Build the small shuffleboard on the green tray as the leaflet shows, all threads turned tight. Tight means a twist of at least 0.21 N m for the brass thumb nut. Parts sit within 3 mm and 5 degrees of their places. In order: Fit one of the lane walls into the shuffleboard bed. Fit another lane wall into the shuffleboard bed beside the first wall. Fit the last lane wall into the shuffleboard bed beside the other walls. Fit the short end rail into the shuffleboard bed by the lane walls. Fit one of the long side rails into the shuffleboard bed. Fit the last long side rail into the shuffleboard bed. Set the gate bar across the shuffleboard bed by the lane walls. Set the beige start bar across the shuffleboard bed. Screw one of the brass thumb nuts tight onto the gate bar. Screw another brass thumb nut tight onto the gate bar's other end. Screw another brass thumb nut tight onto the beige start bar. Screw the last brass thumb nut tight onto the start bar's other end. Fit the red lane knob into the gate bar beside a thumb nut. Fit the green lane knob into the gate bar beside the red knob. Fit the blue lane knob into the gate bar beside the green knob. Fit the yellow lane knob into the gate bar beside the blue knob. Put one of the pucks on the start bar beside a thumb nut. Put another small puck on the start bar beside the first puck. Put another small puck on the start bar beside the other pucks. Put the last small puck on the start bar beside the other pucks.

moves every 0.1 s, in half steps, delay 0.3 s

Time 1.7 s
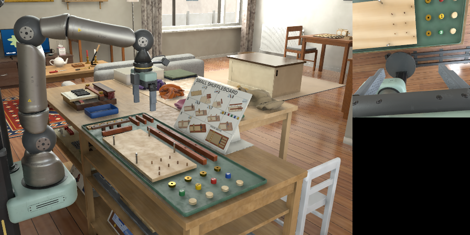C519 R475597549500600500556500417110e385530538

hold
B500501505
B500505519
B500509537
B500513551
B501515559
B502515561
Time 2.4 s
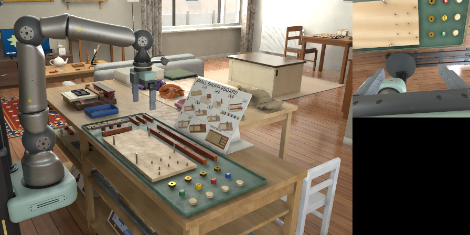C519 R473597554500600500559500419110e385530539

B502514557
B502511546
B502507531
B501503514
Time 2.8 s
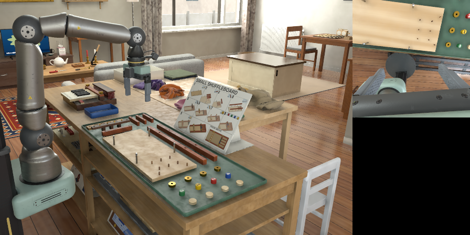C519 R464597578500600500573500431110e380530547

hold
hold
hold
hold
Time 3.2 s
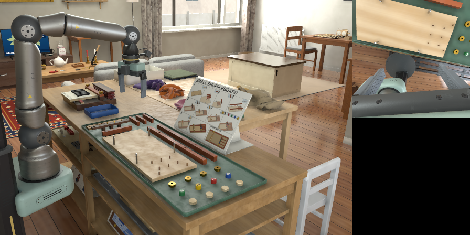C519 R459597588500600500578500438110e377530551

R498510524500510500500
R494520549500522500500
R493526568500530500500
R490528574500534500460
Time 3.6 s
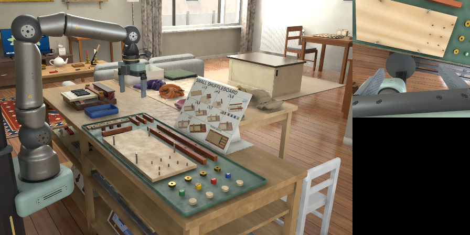C519 R460597588500600500577500436110e378530551

R490530582500536500460
R492530580500536500460
R491530579502534499460
R489530580502534499461
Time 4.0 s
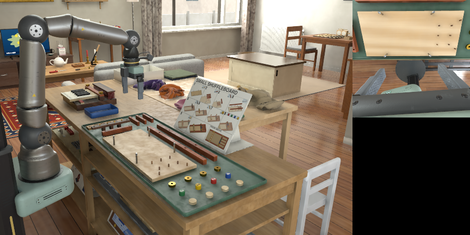C519 R457603604500600500560500420092e381530556

R489528580500536500500
R492530580500536500500
R491532579502536499500
R491530579502536499500
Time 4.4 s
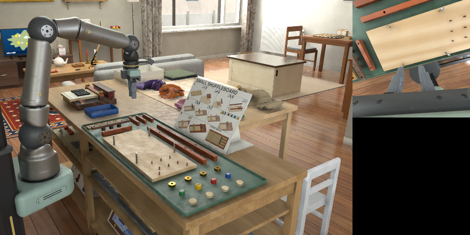C519 R455610622500600500536500407029e385532566

R492530580501536502500
R491530579501534502500
R491530579502534499500
R489530580502536499500
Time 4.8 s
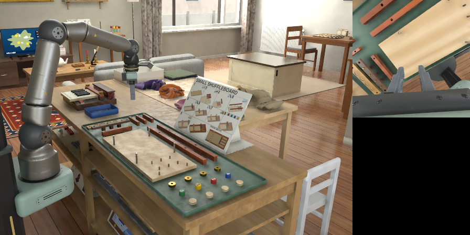C519 R453617640500600500508500400029e389535577

R489530580500536500500
R491530579500536500500
R491532579502534499500
R491530579502534499500
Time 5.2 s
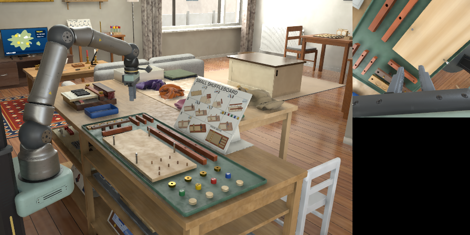C519 R450623658500600500480500402029e392541590

R491530579500536500500
R492532580500536500500
R492532580502534499500
R489534580502534499500
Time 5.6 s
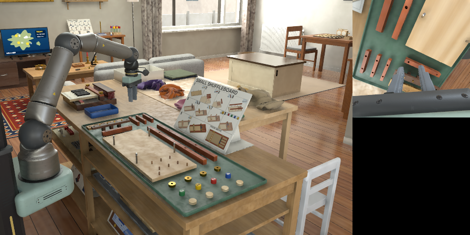C519 R448630675500600499454500411029e394550604

R490544577500534500500
R491556576503534500500
R493570565502530499500
R494578552502522499500
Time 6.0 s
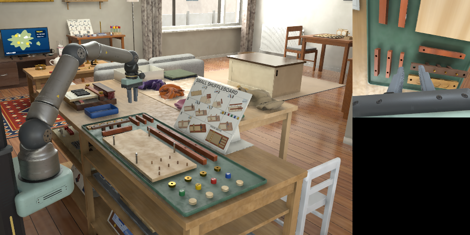C519 R446638693500600499432499427029e395562618

R498576534502514499500
R501562514500506500500
R501536504
R500512500
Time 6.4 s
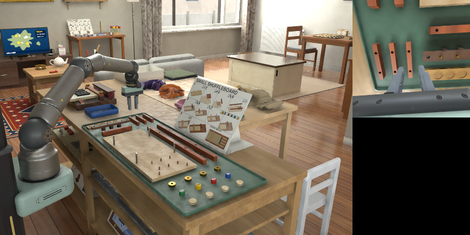C519 R444654706500600500419500442029e397579630

hold
hold
R500518500503502500500
R502536499
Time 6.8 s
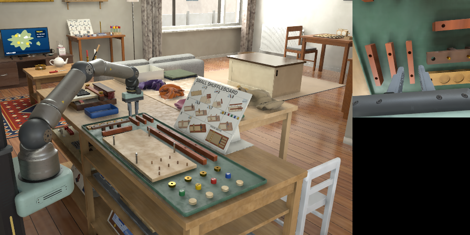C519 R444660707500600499418500443029e398583632

R502542499
R501538502
R500530500
R500522500
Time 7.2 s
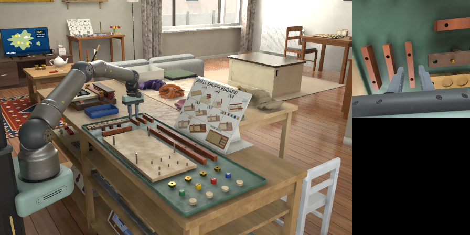C519 R444666707500600501417500444029e398584632

hold
R500502500
R500500500500500500471
hold
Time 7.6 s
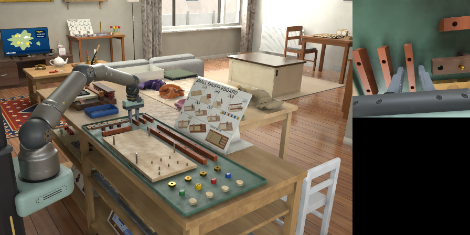C519 R444672707500600501417500444029e398587633

hold
hold
hold
hold
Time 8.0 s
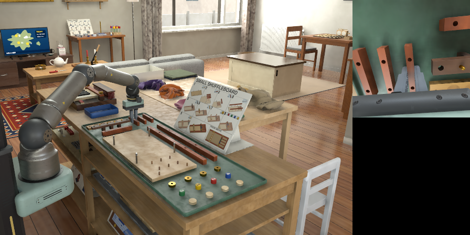C519 R444672707500600501417500444012e398587634

R502468496
R504438489
R513424468
R524430445
R531444425
R538464413
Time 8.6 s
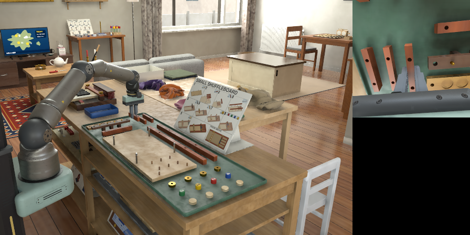C519 R445663706500600501417500444012e398583632

R541482408
R540492406
R540498406e503460460
R542498405
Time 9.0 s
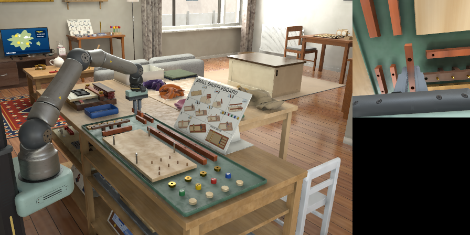C519 R453652688500600501417500444012e398568622

R540500403
R542500405
R542500405
R542500405
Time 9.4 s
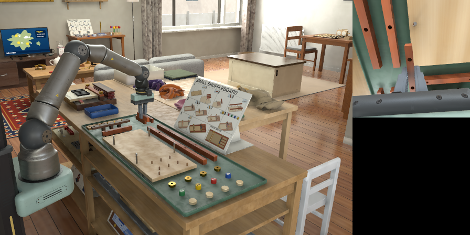C519 R462651667500600501417500444012e399558613

R542500405
R540500406
R542500405
R542500405
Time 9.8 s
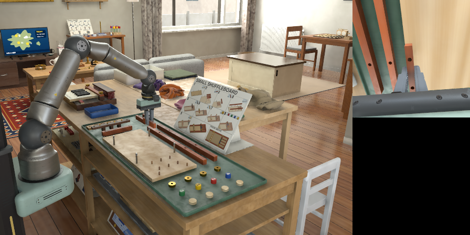C519 R472652646500600501417500444012e403552603

R540500403
R540500406
R540500406
R542502405
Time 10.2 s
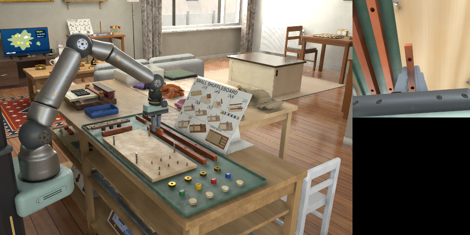C519 R481652624500600501417500444012e408549595

R542504405
R540508406
R538518410
R536532417
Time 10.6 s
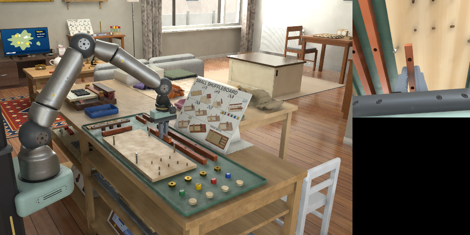C519 R491652603500600501417500444012e413548588

R528544440
R515546467
R507530485
hold
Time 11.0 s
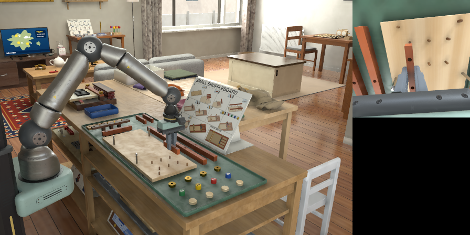C519 R499657584499600501417500444012e422550582

hold
hold
R501504502
R501510502
R501516502
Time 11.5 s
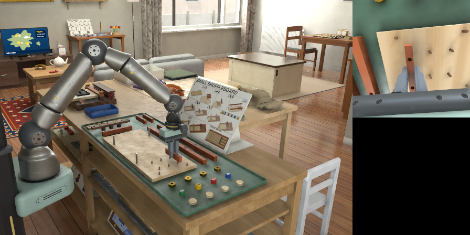C519 R501663581500600501417500444012e426553581

R500516500
R500516500
R500514500
R500508500
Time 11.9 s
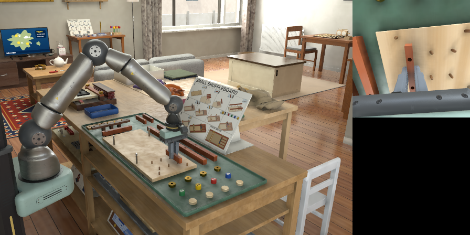C519 R501665581500600501417500444012e427554582

hold
hold
R500502500501500502512
hold
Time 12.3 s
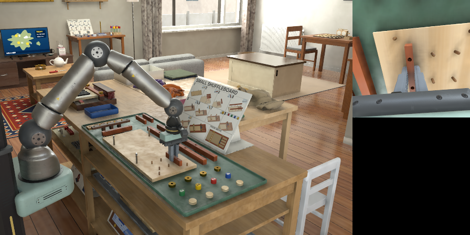C519 R501667581500600501417500444012e428555582

hold
hold
hold
hold
